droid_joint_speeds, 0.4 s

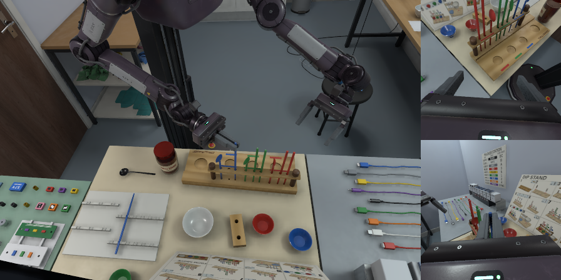R joints -48 9 -9 111 19 22 8, 373 -241 229, 99 -8 -9, -8 -100 1, 5. L joints 41 -15 38 31 -46 -88 -79, 542 -8 158, -24 -66 -71, -94 34 0, 110. Torso joints 945. Base. Camera 623 -640 831, -41 49 -77, 82 57 -9

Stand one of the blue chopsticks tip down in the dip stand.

[0.06, -0.02, 0.00, -0.13, 0.00, 0.07, 0.01, 1.00, 0.00, 0.00, 0.00, 0.00, 0.00, 0.00, 0.00, 0.00, 0.000, 0.000, 0.000, 0.000]
